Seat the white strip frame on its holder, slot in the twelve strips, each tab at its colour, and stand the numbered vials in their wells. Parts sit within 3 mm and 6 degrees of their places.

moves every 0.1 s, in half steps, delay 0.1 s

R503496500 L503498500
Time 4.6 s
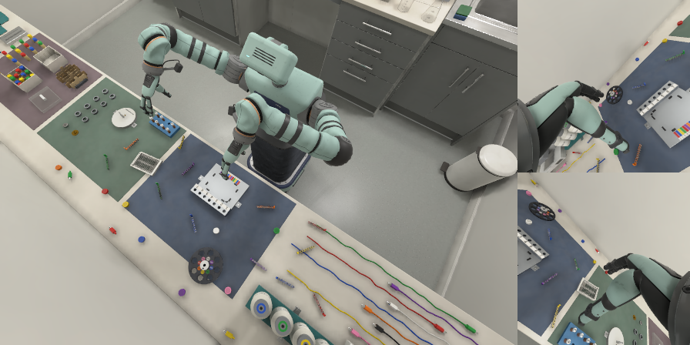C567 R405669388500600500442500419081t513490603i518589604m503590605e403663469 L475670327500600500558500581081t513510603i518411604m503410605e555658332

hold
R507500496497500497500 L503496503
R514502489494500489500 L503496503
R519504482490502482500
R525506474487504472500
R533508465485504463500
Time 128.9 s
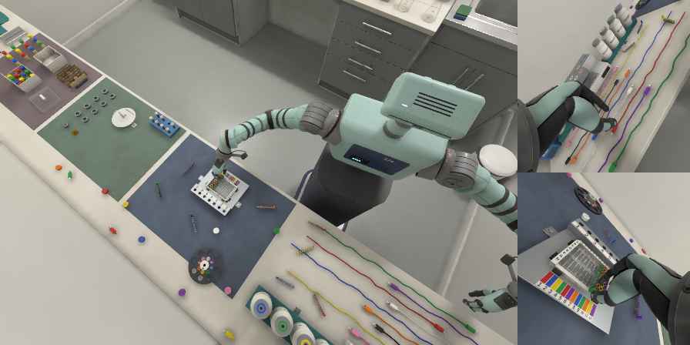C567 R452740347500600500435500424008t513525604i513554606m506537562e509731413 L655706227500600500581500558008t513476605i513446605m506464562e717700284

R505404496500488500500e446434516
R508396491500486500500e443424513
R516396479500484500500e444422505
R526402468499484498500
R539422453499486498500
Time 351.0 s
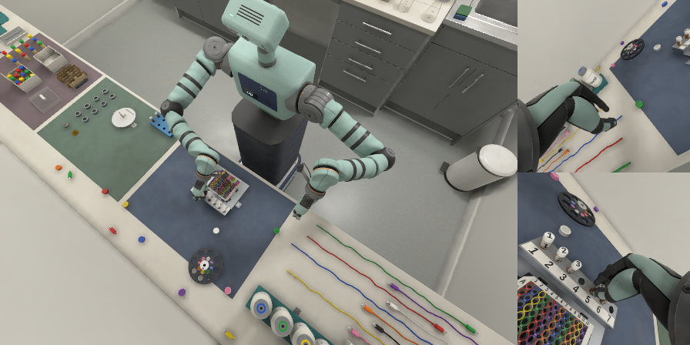C567 R433740323498600500441498419005t513529605i519545605m505550606e404697403 L529706296499600500553500585007t513475604i513447606m506463562e605692341

R500498503
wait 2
Rt499503499m500497499
Rt500499500m500499500
R500496503i500501500m500501500
Rt500499500i500502500m500502500
Rt500498500i500503500m500503500
Rt500497500i500504500m500503500
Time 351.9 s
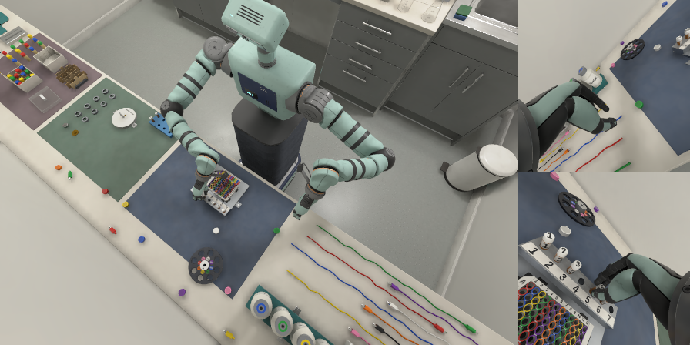C567 R433740323498600500441499419009t513528605i519546605m505551606e404697403 L529706296500600500553500585007t513475604i513447606m506463562e605692341

Rt500494499i500509500m500506499
Rm500504499
Rt500497499
R500494503t500499500
R500482503500500497500
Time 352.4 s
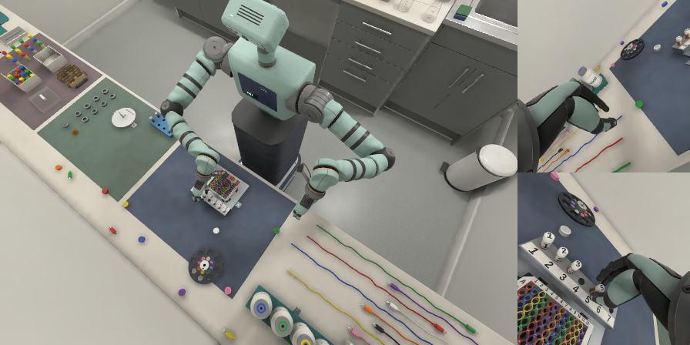C567 R433740323498600500441499419021t513522604i519555605m505557605e404697403 L529706296500600500553500585007t513475604i513447606m506463562e605692341

R498466507m501500500
R491442518500494497500
R478430533500488497500
R460444562499484498500
R447466583500484500500
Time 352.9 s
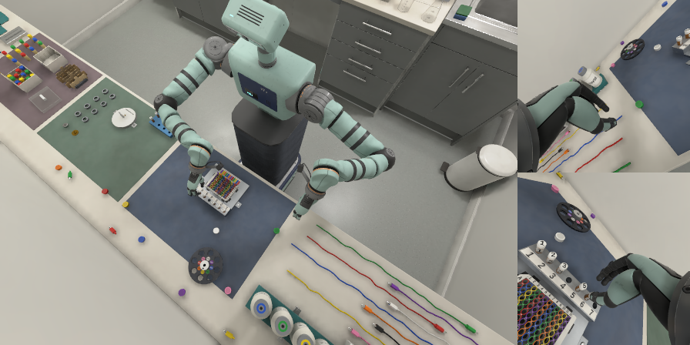C567 R430727328500600500447500415022t513522604i519556605m506557605e399692406 L529706296499600500553500585007t513475604i513447606m506463562e605692341

R440484594502482499500
R440494597502482499500
R441498595501482502500
R440498594501482502500
R438498595502482499500
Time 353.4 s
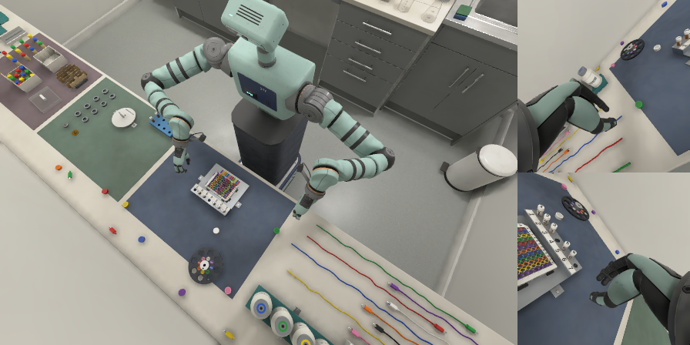C567 R414724353499600499462499408022t513522605i519556605m506557605e382690433 L529706297499600500553500585007t513475604i513447606m506463562e605692341

R440500597502482499500
R440500597503482500500
R440498597503484500500
R440498597500484500500
R438500595500482500500
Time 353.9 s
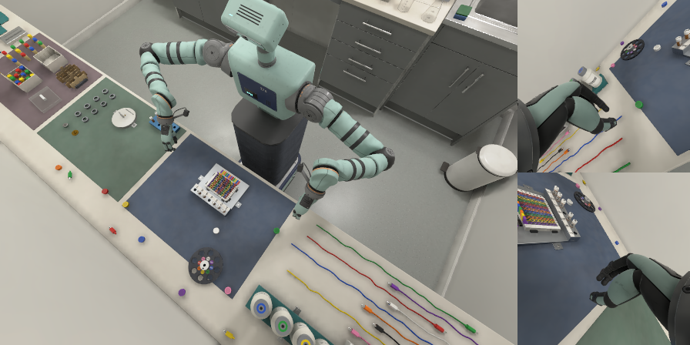C567 R398725379500600500478500403022t513522605i519556605m506557605e377683468 L529706297499600500553500585007t513475604i513447606m506463562e605692341

R440500594502482499500
R442498592502482499500
R443498594503480500500
R443498594501482502500
R442496592500482500500
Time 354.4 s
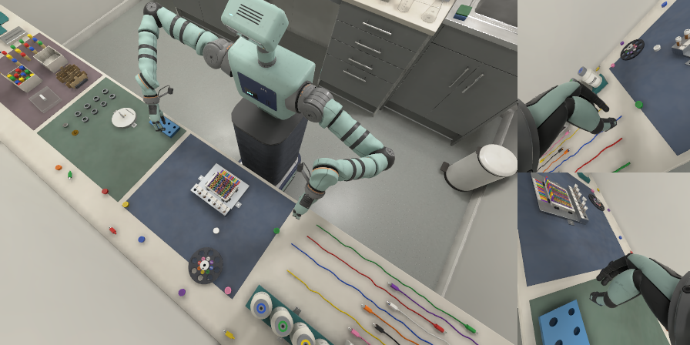C567 R382725405501600500496500400022t513522605i519556605m506557605e388659495 L529706297500600500553500585007t513475604i513447606m506463562e605692341

R440496591500482500500
R440500591498482501500
R445504587500482500500
R459514570500484500500e506510516
R473522549501488502500e496524514
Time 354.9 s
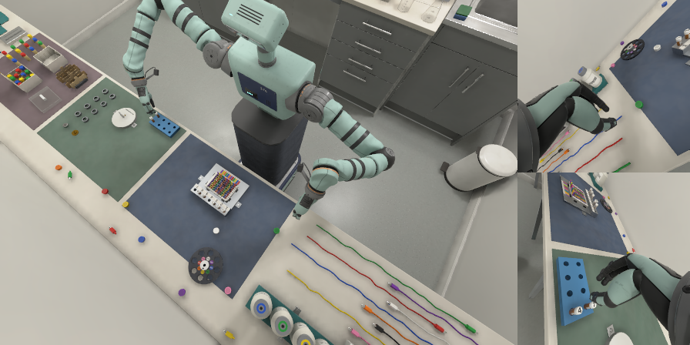C567 R366726429500600499511499401022t513522605i519556605m506557605e399644501 L529706297500600500553500585007t513475604i513447606m506463562e605692341

R488516523e494520508
R499504506502496499500
hold
R503498500
hold
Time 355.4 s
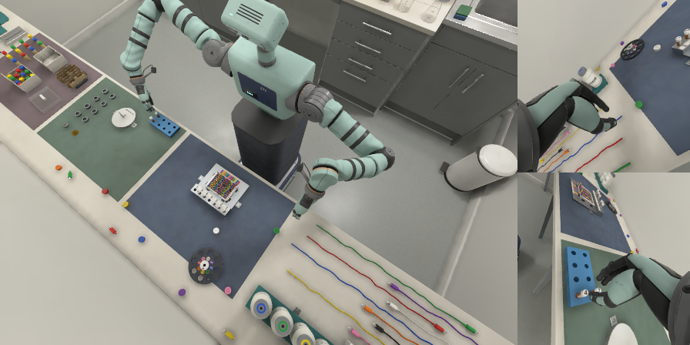C567 R363729434500600500516500401022t513522605i519556605m506557605e398647503 L529706297500600500553500585007t513475604i513447606m506463562e605692341

hold
hold
hold
R503496500
R504496499
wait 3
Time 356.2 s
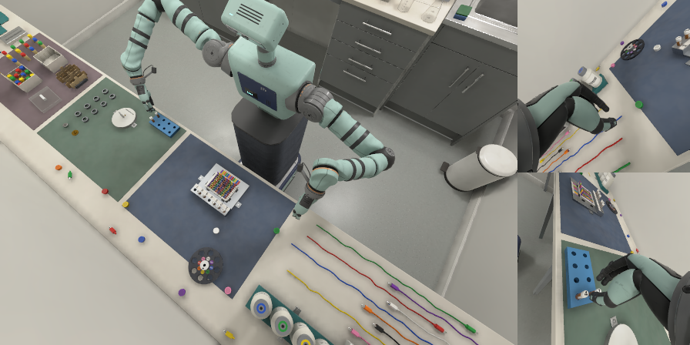C567 R364729434500600500516500401022t513522605i519556605m506557605e398647503 L529706297500600500553500585007t513475604i513447606m506463562e605692341

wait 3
R501508502
R501520504
R501536504
R501548502
R501542502
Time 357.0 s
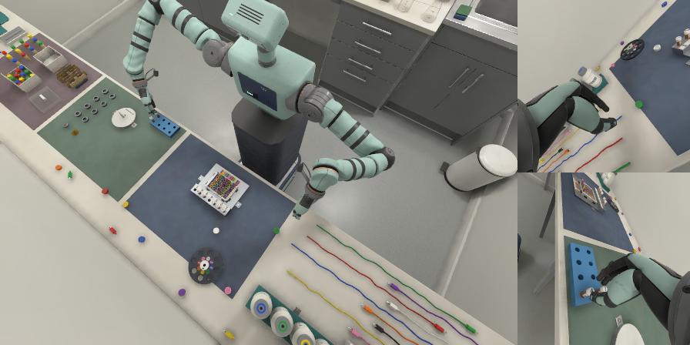C567 R363736434500600500516500401022t513522605i519556605m506557605e396649502 L529706297500600500553500585007t513475604i513447606m506463562e605692341

R501528502
R501514502
hold
R501498502
hold
hold
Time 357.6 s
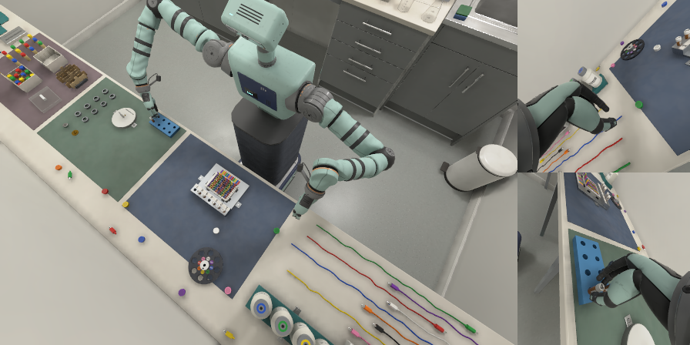C567 R363742434500600500516500401022t513522605i519556605m506557605e393653501 L529706297500600500553500585007t513475604i513447606m506463562e605692341

Rt500503500i501499501m500497500
Rt500505500i501497501m500494500
Rt500505500i500496500
Rt500505500i500493500m500494500
Rt500505500i500493500m500494500
Rt500505500i500494500m500494500
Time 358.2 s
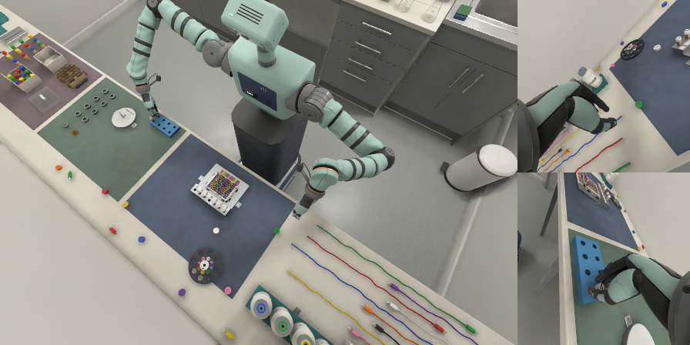C567 R363742434500600500516500401011t513527605i520550606m506550606e393653501 L529706297500600500553500585007t513475604i513447606m506463562e605692341

Rt500499499i500493499m500500499
Rt500504499i499498499m499497498
Rt500508498i499498499m499495498
Rt500507499i499500500m499496499
R501494502
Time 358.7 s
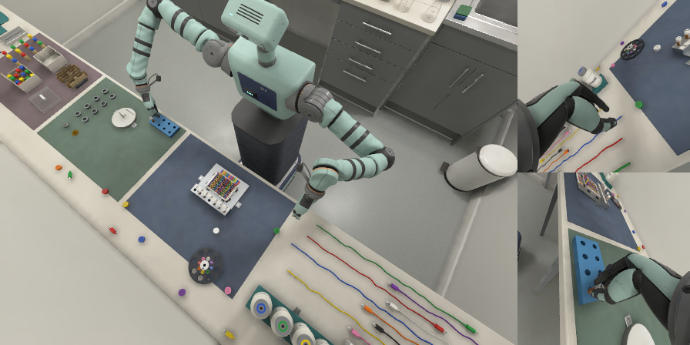C567 R363742434500600500516500401007t513528605i520546605m505549606e393653501 L529706297500600500553500585007t513475604i513447606m506463562e605692341

R501488502i500499499m500496498
R501484502i500498499
R503480500
R503474500
R501460502
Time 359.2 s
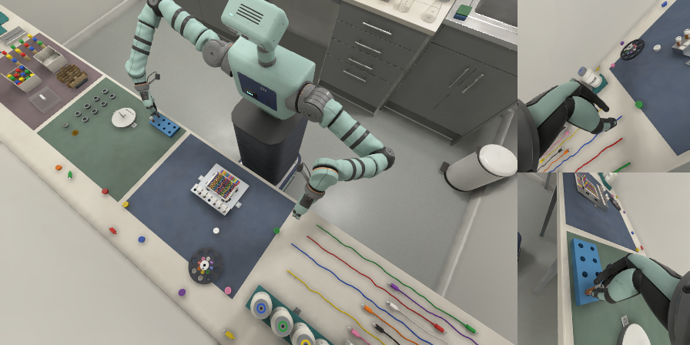C567 R363738434500600500516500401007t513528605i520546605m505549606e394652501 L529706297500600500553500585007t513475604i513447606m506463562e605692341

R501448502
R501452502
R501466502
R501482502
hold
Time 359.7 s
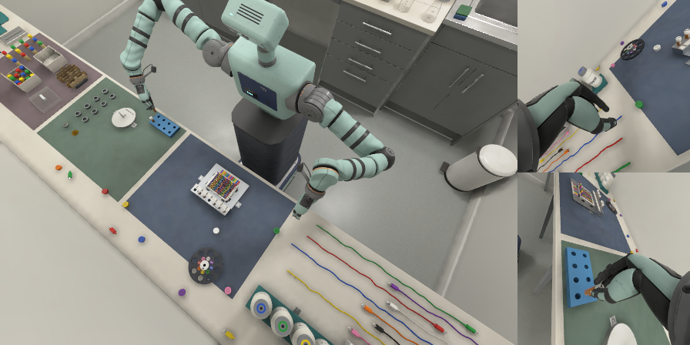C567 R363728434500600500515500401007t513528605i520546605m505549606e398647503 L529706297500600500553500585007t513475604i513447606m506463562e605692341

hold
R506486495500504500500
R513474484500506500500
R529472460501510502500
R546476436501514502500
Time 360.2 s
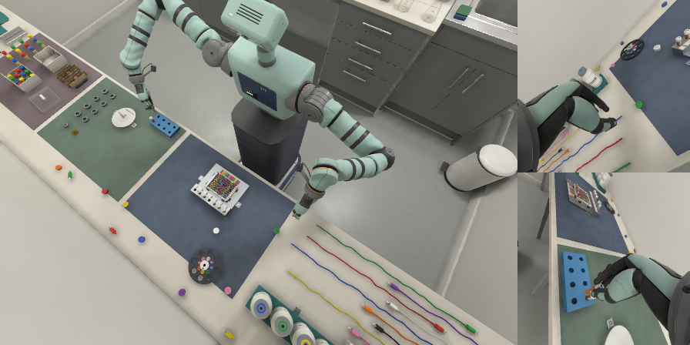C567 R365724431500600500512500401007t513528605i520546605m505549606e399646504 L529706297500600500553500585007t513475604i513447606m506463562e605692341

R554486421500514500500
R558494416500516500500t500506498
R559498415500516500500
R560498416499516498500
R558498416498518501500t500507498
